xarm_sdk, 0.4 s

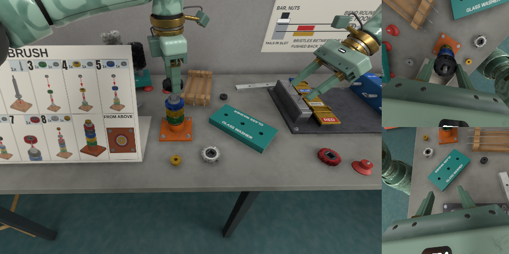R 621 -304 155, -11 63 -77, 98 19 1, 56. L 616 47 177, 1 0 -100, -95 -32 -1, 52. Base. Head 0 46. Camera 219 0 418, 70 0 -72, 0 -100 0
right.set_servo_cartesian([620.9, -304.0, 154.6, 179.0, -39.5, 101.4])
right.set_gripper_position(432)
left.set_servo_cartesian([615.7, 46.8, 176.6, -179.5, -0.2, -71.3])
left.set_gripper_position(401)
base.move(0.0, 0.0, 0.0)
head.move(0.1, 45.8)

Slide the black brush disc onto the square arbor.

right.set_servo_cartesian([621.1, -303.9, 154.5, 179.0, -39.5, 101.4])
left.set_servo_cartesian([616.7, 47.6, 143.8, -179.5, -0.2, -71.3])
left.set_gripper_position(372)
head.move(0.0, 45.8)
